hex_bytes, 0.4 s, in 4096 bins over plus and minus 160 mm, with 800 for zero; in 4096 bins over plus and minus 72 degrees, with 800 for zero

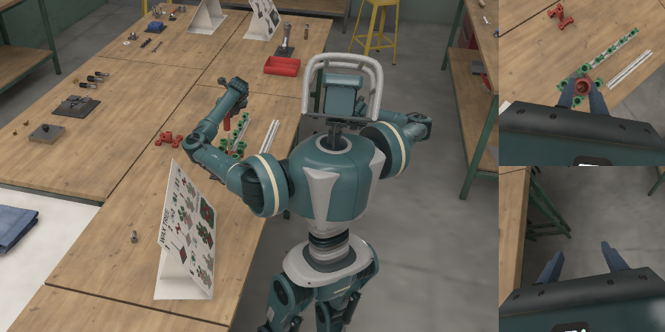R 475 1158 1863, 6 77 63, 99 1 -12, 70. L -79 982 1653, -23 85 47, 90 0 43, 26. Base. Camera 1283, 1 60 80, 100 -1 0

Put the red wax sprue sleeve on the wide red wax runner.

8008008008008008005D18068B091B7FE80880EFFF800800800
